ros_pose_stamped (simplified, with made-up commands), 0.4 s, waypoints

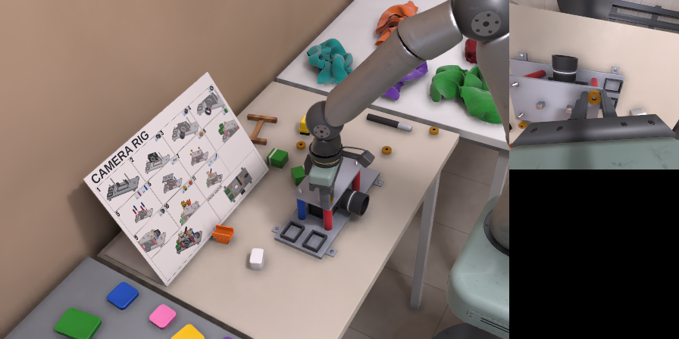R 434 139 109, 0 0 -100, -24 97 0, 23. Base. Camera -24 941 1063, 47 -57 -68, -83 -55 -10
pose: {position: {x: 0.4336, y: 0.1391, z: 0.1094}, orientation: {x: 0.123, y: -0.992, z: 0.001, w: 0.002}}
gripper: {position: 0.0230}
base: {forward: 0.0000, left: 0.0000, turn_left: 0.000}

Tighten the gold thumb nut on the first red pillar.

pose: {position: {x: 0.4336, y: 0.1391, z: 0.1095}, orientation: {x: -0.274, y: -0.962, z: 0.000, w: 0.002}}
gripper: {position: 0.0001}
